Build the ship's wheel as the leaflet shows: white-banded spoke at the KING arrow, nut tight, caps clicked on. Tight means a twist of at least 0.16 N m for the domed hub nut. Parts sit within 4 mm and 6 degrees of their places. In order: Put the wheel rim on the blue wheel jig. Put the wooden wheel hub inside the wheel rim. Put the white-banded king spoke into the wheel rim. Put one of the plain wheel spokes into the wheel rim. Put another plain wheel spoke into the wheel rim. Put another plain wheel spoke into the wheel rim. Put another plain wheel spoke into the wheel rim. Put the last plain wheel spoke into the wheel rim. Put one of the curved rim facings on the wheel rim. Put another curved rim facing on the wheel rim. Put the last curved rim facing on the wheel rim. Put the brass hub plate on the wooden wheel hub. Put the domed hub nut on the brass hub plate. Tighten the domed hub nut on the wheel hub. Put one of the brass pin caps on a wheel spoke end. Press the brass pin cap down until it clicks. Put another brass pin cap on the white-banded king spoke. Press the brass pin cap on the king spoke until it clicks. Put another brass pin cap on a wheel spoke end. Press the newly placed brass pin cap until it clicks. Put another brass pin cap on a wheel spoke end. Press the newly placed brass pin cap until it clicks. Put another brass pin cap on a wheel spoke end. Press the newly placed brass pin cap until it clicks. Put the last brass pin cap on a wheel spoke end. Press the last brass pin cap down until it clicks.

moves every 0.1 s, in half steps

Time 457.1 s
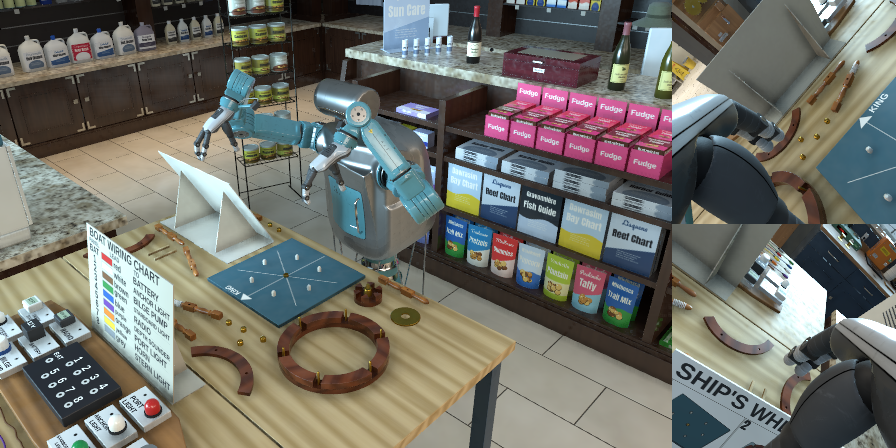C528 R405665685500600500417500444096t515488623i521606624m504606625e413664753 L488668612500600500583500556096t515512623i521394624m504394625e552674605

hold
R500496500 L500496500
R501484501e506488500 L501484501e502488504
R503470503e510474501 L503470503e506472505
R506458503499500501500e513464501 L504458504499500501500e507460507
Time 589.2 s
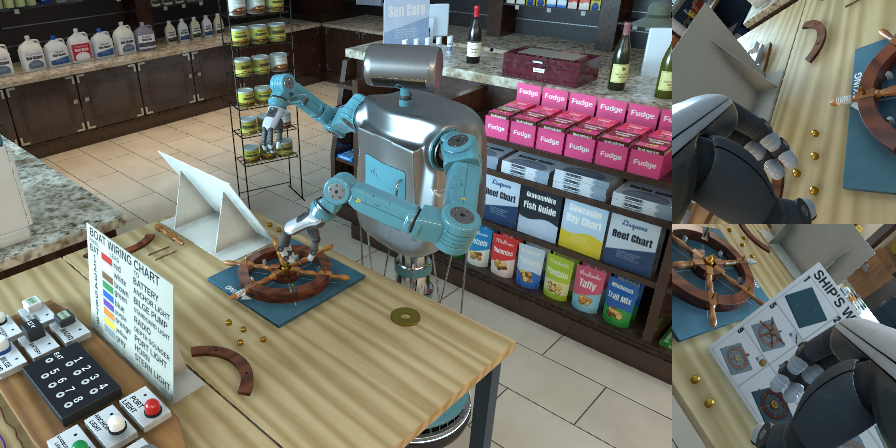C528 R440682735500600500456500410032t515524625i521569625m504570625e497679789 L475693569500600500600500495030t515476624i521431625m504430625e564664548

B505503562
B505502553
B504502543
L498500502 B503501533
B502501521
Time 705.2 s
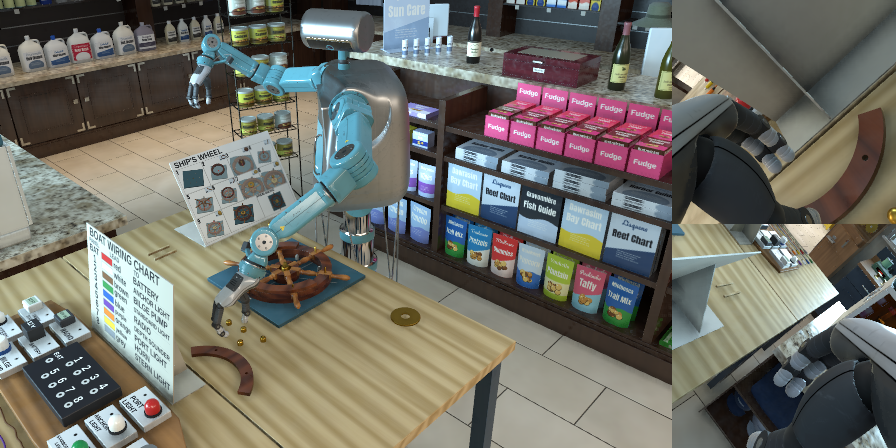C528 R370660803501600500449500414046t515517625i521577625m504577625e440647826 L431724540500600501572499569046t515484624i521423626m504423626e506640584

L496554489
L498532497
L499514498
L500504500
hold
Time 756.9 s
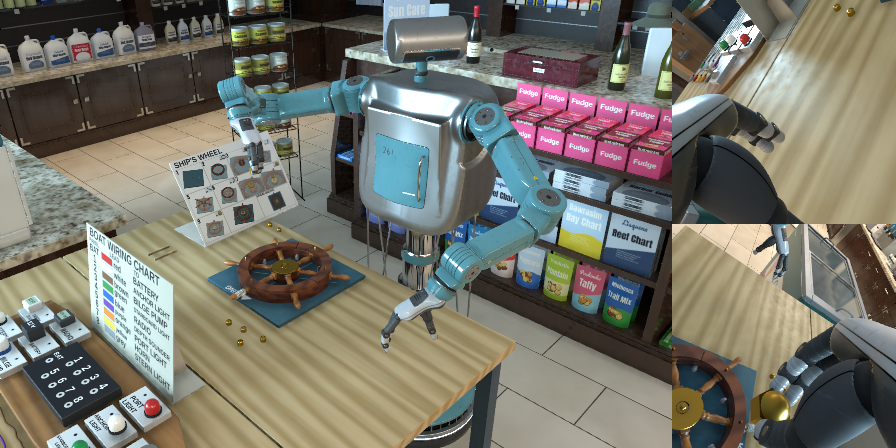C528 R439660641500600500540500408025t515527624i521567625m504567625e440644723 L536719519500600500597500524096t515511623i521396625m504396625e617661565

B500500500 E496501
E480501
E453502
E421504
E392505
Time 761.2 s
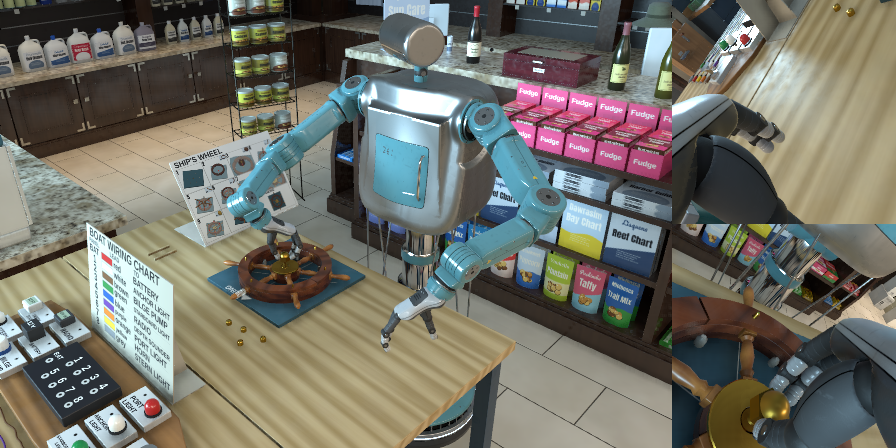C528 R456726630500600501597500525025t516527624i521567625m504567625e456666684 L536719519500600500597500524096t515511623i521396625m504396625e617661565

hold
hold
R500506500
R498512499498500499500
R498514499
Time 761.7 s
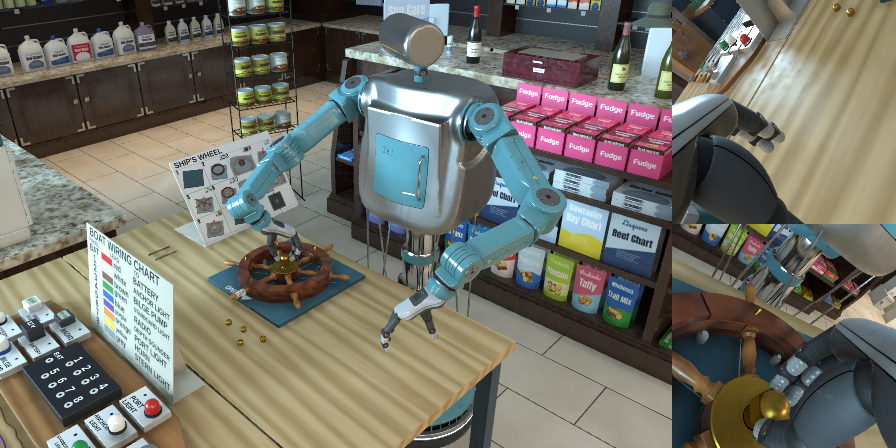C528 R456728629500600500597500525025t516527624i521567625m504567625e457667683 L536719519500600500597500524096t515511623i521396625m504396625e617661565

R500512500
R502510501
R500510500
hold
R500502500
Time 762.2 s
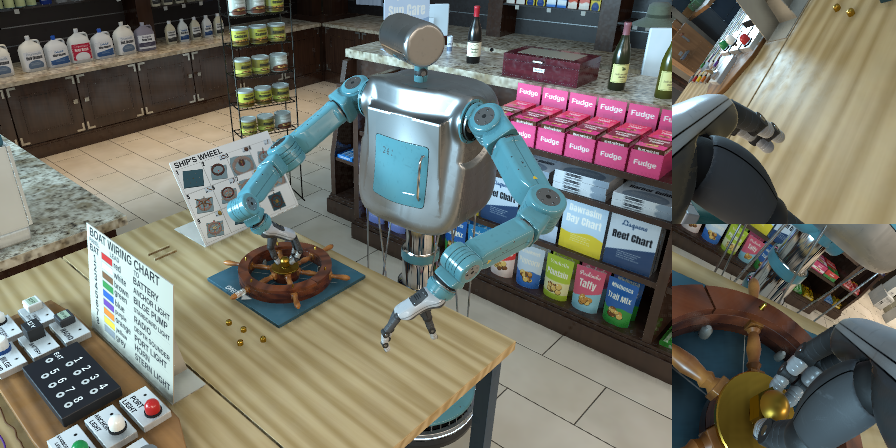C528 R456730629500600500597500525025t516527624i522567625m504566625e457668683 L536719519500600500597500524096t515511623i521396625m504396625e617661565

hold
hold
R499500502500528500500e486504529
R501500503500558500500
R501502504500584500500
R501502503500602500500
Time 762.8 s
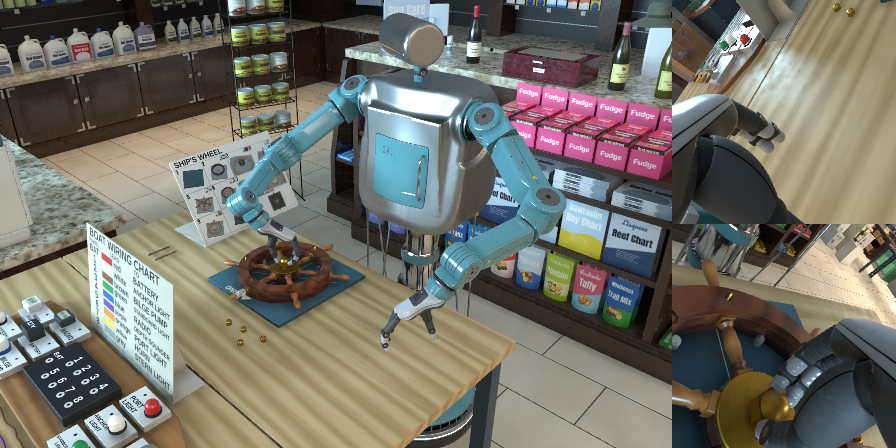C528 R455730630500600500598500479024t514527624i522567625m504565624e454671693 L536719519500600500597500524096t515511623i521396625m504396625e617661565

R501502503500612500500e485528617
R501502503498614499500
R501502503498612499500
R502502501498608499500
R502502501498604499500e519522565
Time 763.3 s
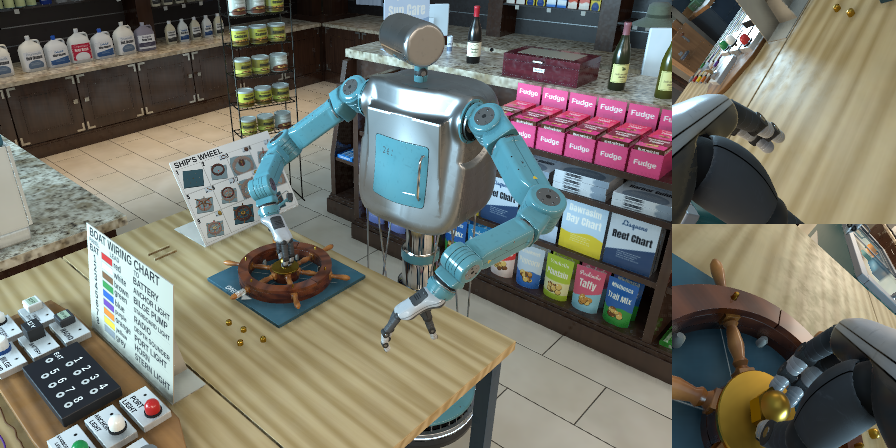C528 R455730630499600500544501410024t514527624i522567625m504565624e453676720 L536719519500600500597500524096t515511623i521396625m504396625e617661565

R502502501498600499500
R502502501500602500500
R503502499500608500500
R503502499497612501500
R501502498497614501500t505516496m500496499
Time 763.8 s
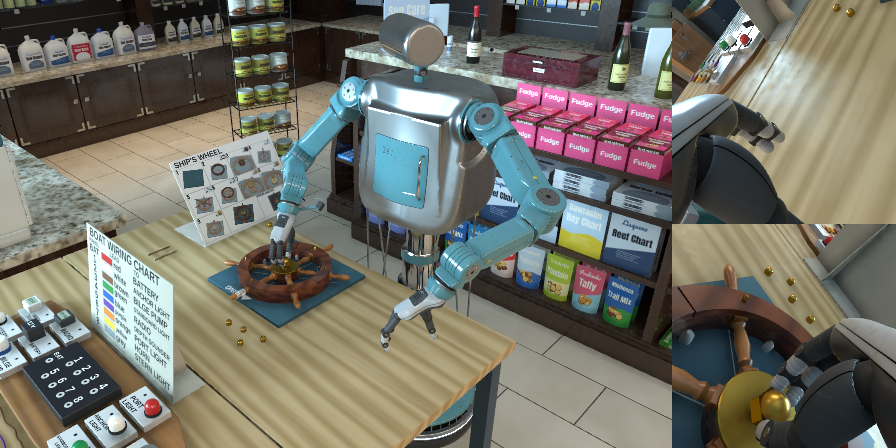C528 R456730630500600500452500412024t513527624i522567625m504565624e463688724 L536719519500600500597500524096t515511623i521396625m504396625e617661565

R501502498499614502500
R501500498501614503500
R501500498501604503500
R501500498501586503500
R501500498502556501500
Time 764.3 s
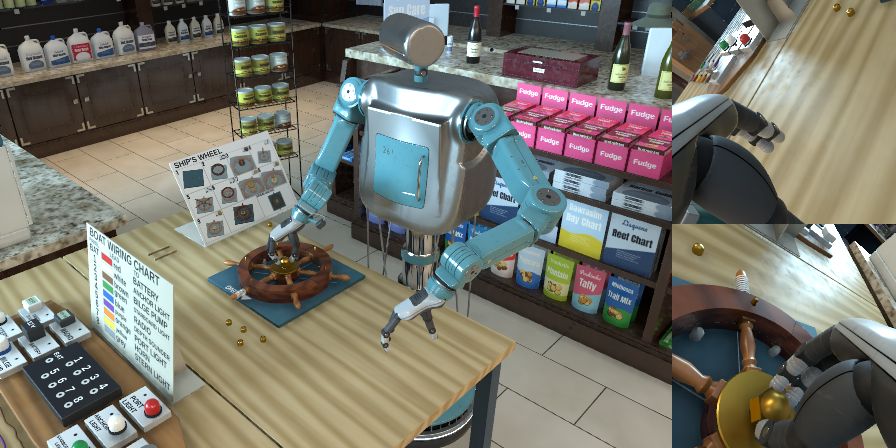C528 R456730630500600500400500491024t514527624i522567625m503565625e481699705 L536719519500600500597500524096t515511623i521396625m504396625e617661565

R501500498500526500500
hold
hold
R501500498502498501500t503511497i499493498m501498499
R499500497502496501500t501503500i500498500m500499500
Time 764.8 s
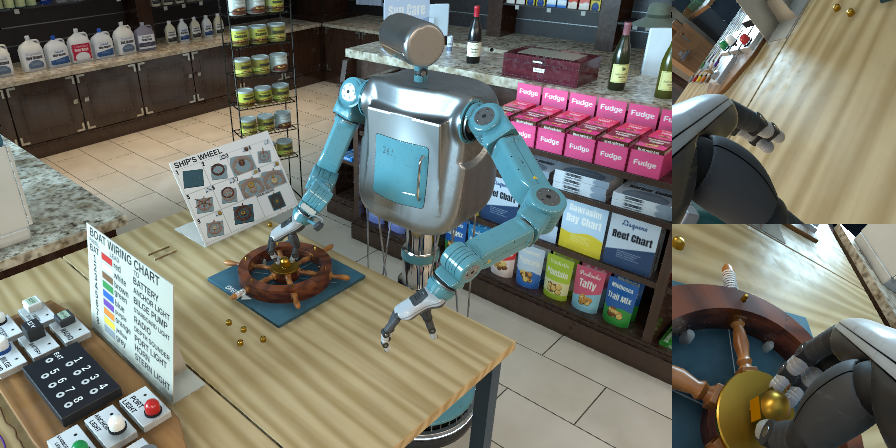C528 R456730630500600500400500497024t514527624i521567625m504565625e483699702 L536719519500600500597500524096t515511623i521396625m504396625e617661565

R499498497500490500500t500499500i500501500m500501500
R501498498500478500500t500499500i500501500m500501500
R501500498500454500500t500499500i500502500m500502500
R500502500500430500500t500498500i500502500m500502500e454484563
R500502500500408500500t501494500i500506500m500507500
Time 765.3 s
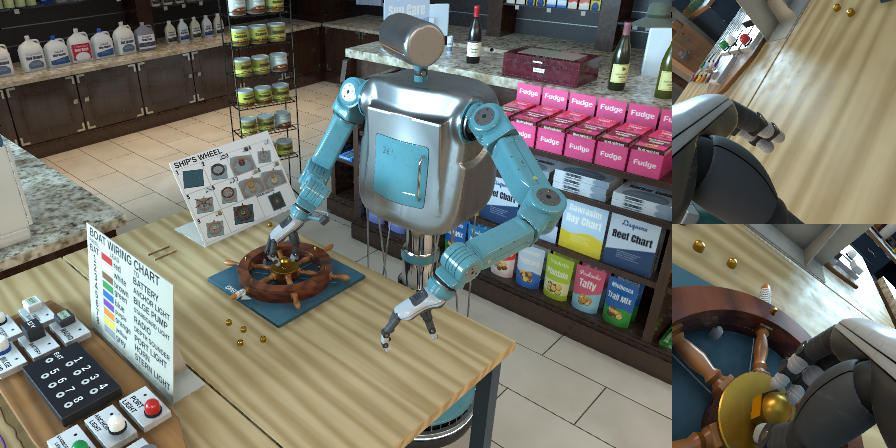C528 R456730629499600500409499458031t514524624i522570625m503569625e478698710 L536719519500600500597500524096t515511623i521396625m504396625e617661565

R499500502500392500500t501493500i500506500m501507500
R499500502499386497500t501495500
R499500502499386497500t500498500i500501500
R497500501501390498500
R497498501501392498500
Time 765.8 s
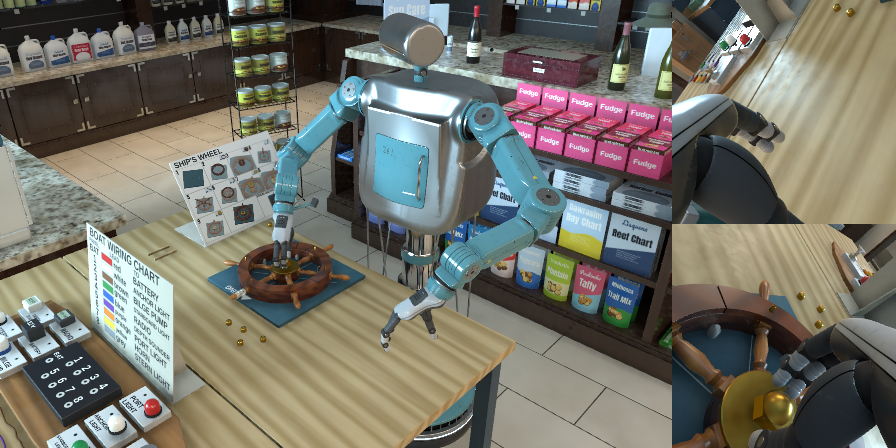C528 R456731630499600501479500402042t515518624i522575625m504575625e460684726 L536719519500600500597500524096t515511623i521396625m504396625e617661565

R497498501499396497500e446438485
R496498501499400497500
R496498499499398497500
R499498497499390497500
R499498497501386498500
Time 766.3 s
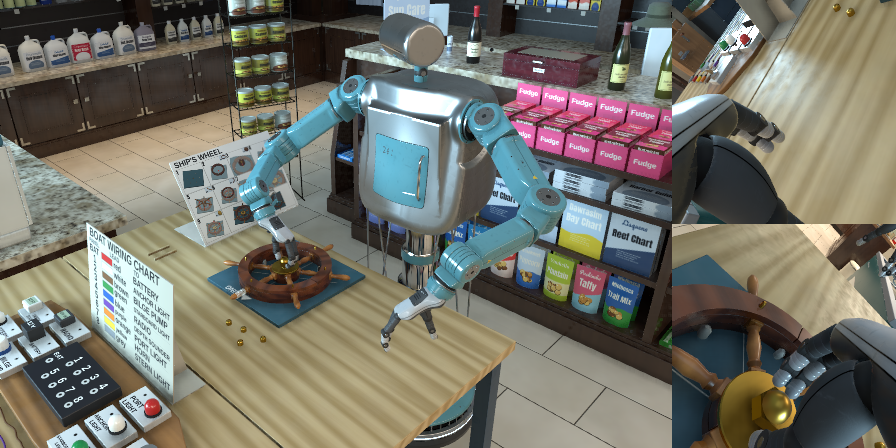C528 R455730630500600499575500433043t515518624i522575625m504575625e451674715 L536719519500600500597500524096t515511623i521396625m504396625e617661565

R501498498501384498500
R500498500501394498500
R502498501503412499500e512468403
R502498501502440501500
R497498501501472503500
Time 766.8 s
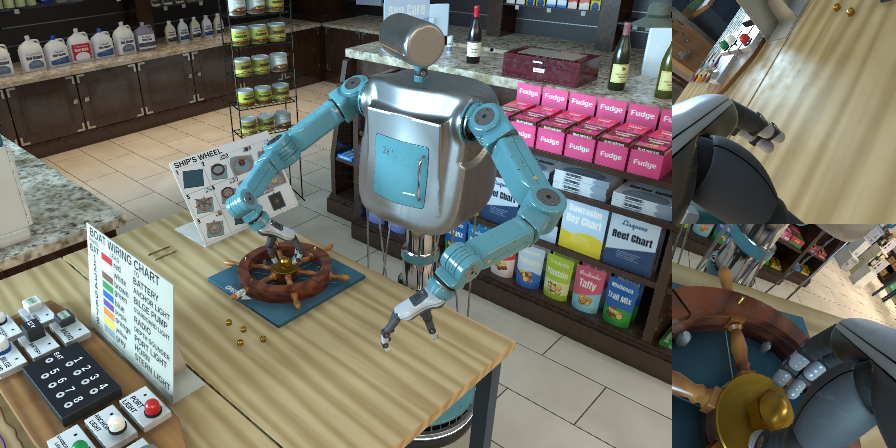C528 R456730630501600499600499503043t515518624i522575625m504575625e454668690 L536719519500600500597500524096t515511623i521396625m504396625e617661565

hold
R499502502502500501500
hold
hold
R500500500
hold
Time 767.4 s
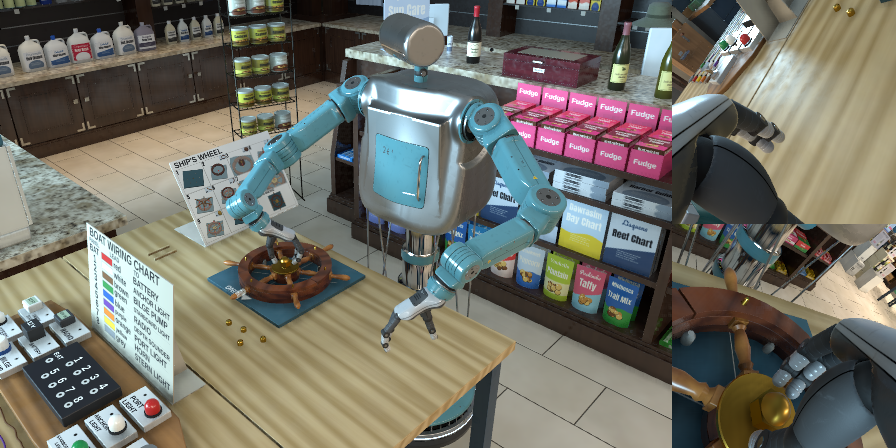C528 R456730630501600500600499504043t515518624i522575625m504575625e454668689 L536719519500600500597500524096t515511623i521396625m504396625e617661565

R500500500500494500500t500505500i500496500m500495500
R500500500500482500500
R500500500500476500500t500505500i500496500m500495500
R501500498500476500500t500504500i500497500m500495500
R500500500500482500500t500504500i500497500m500495500
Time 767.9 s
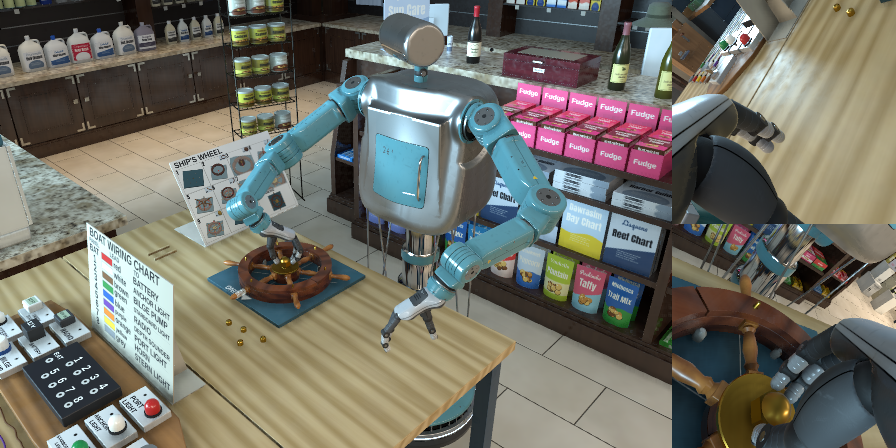C528 R456730630501600500599499517032t515523624i522571625m504570625e455666685 L536719519500600500597500524096t515511623i521396625m504396625e617661565

R500500500t500504500i500497500m500495500
Rt500499500i500497501m500501500
R500500500500504500500i500497501
R500500500500512500500t500504499i499499500m500497499
R499500502500526500500t501512498i499495498m500494499
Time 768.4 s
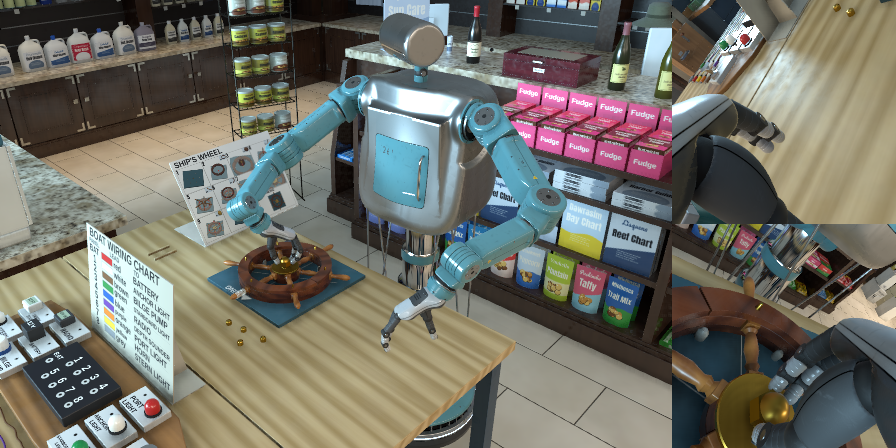C528 R456730630501600500598499519029t515524624i521568626m504568625e455666685 L536719519500600500597500524096t515511623i521396625m504396625e617661565

R499500502500548500500t501515496i499493497m500493498
R500500500500574500500t502514497i500493498
R500502500500596500500t503515496i500492498e478520600
R499500502500608500500t503516496i500491498m501494498
R499500502500612500500t503517495i499490497
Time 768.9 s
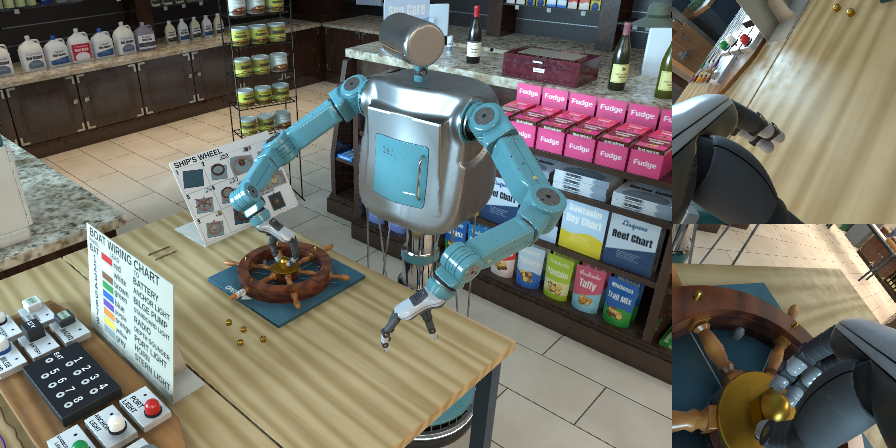C528 R455730630500600500587500451024t514528624i522567625m504566625e451671705 L536718519500600500597500524096t515511623i521396625m504396625e617661565

R502502501500612500500
R502502501498608499500e519534586
R502502501498604499500e539554567
R502502501498602499500
R502502501499604502500e546550525
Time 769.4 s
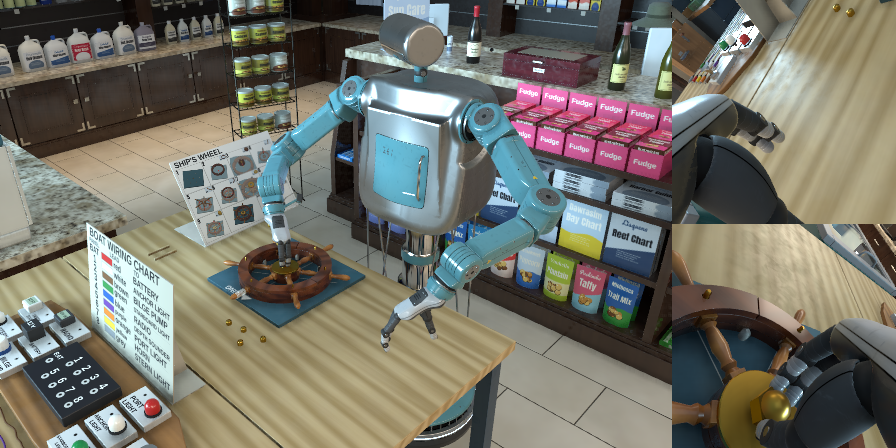C528 R456730630500600500510500400024t514528624i521567625m504566625e456680725 L536719519500600500597500524096t515511623i521396625m504396625e617661565

R503500499499608502500
R501500498497612501500
R501500498497614501500
R501500498500616500500
R499500497500614500500
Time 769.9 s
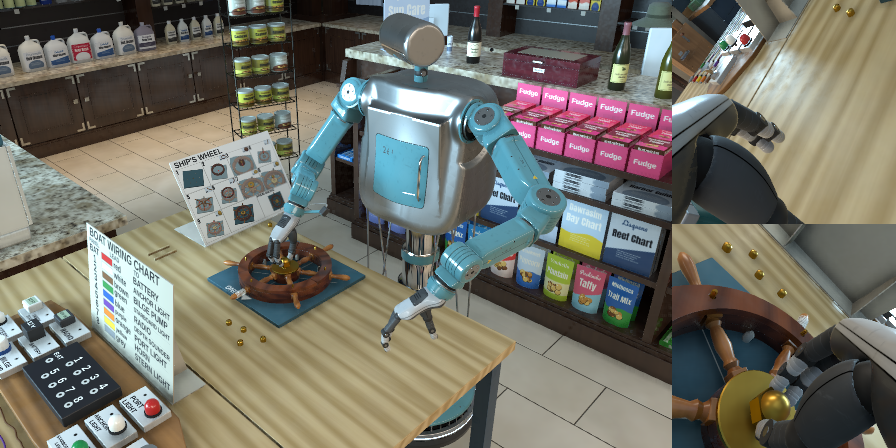C528 R456730630500600500421500438024t514528624i521567625m504566625e473696718 L536719519500600500597500524096t515511623i521396625m504396625e617661565

R501500498501598503500t504517496m500494498
R501500498501576503500
R501500498501544503500
hold
hold
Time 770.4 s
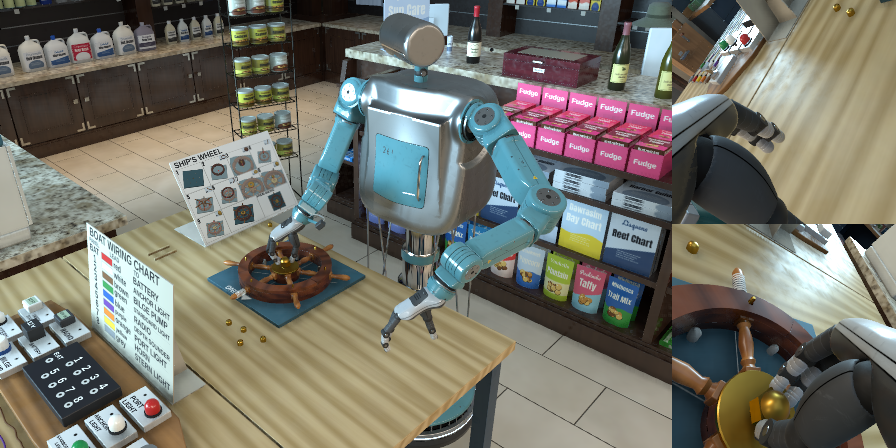C528 R456730630499600500401499489024t514527624i521567625m504565625e484700704 L536719519500600500597500524096t515511623i521396625m504396625e617661565

Rt503513496i499493498m500496498
R498500499500498500500t501504499i500498499m500499499
R498500499500490500500t500499500i500501500m500501500
R500500500500478500500t500499500i500501500m500501500
R500500500500454500500t500499500i500502500m500502500e468490542
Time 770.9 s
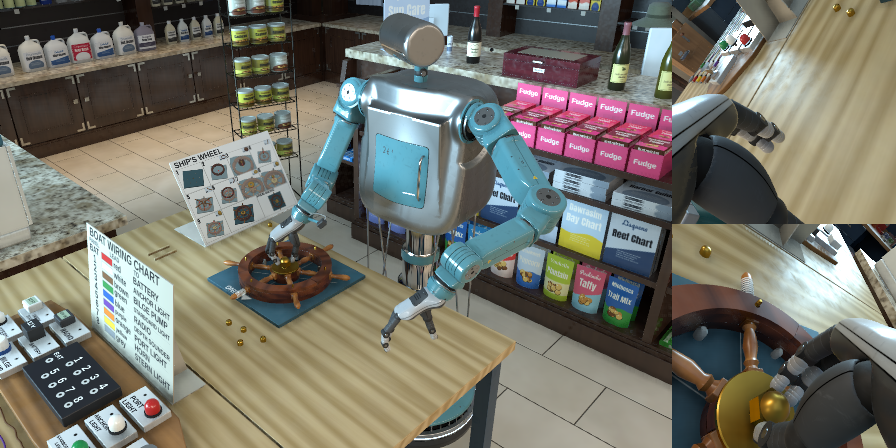C528 R456730630499600500403499478028t514525624i521569625m503567625e483700706 L536719519500600500597500524096t515511623i521396625m504396625e617661565

R500500500500430500500t500498500i500502500m500503500
R500500500501408498500t500494500i500506500m500507500
R500502500501394498500t500493500i500506500m501507500
R500500500499386497500t501495500i500505500e421440569
R499500502499386497500t501498500i500501500
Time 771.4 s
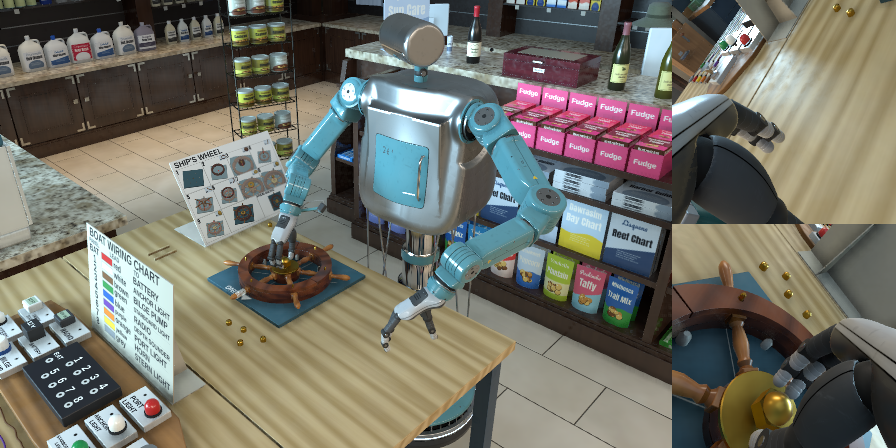C528 R456731630499600501457500410042t515518624i521576625m504575625e467691723 L536719519500600500597500524096t515511623i521396625m504396625e617661565

R497498501499390497500
R500498500499394497500
R500498500499396497500e440428477
R496500501499400497500
R492498499501398498500e475464435
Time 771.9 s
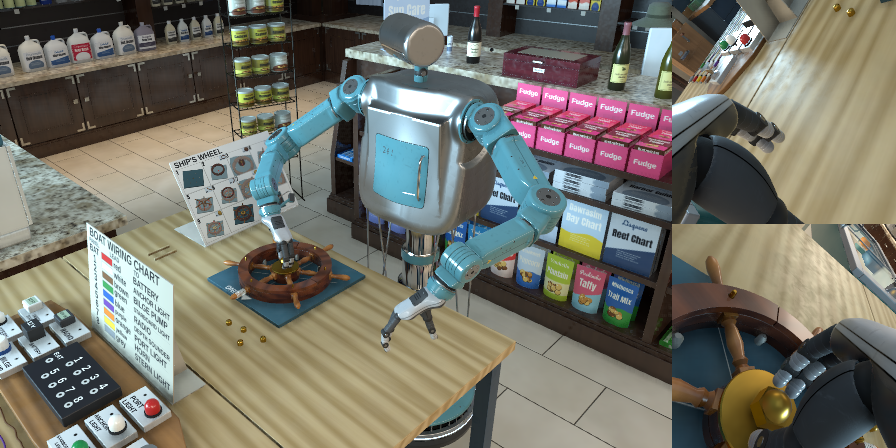C528 R455731630499600500540500408042t515518624i521575625m504575625e452674721 L536718519500600500597500524096t515511623i521396625m504396625e617661565

R501498498501390498500
R501496498499386497500
R503498499501386498500
R500498500503396499500
R500498500502412501500
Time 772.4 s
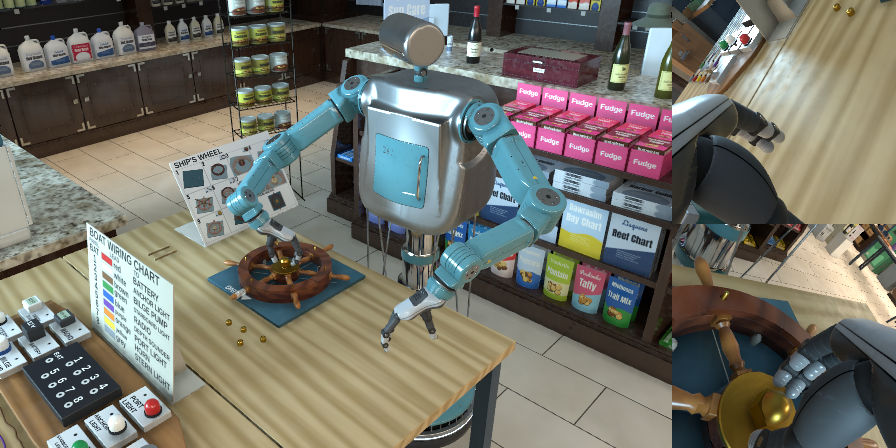C528 R455730630501600499599499483042t515518624i521575625m504575625e452669696 L536719519500600500597500524096t515511623i521396625m504396625e617661565

R500498500502440501500
R500500500502472501500
R499500502502492501500
hold
R500500500
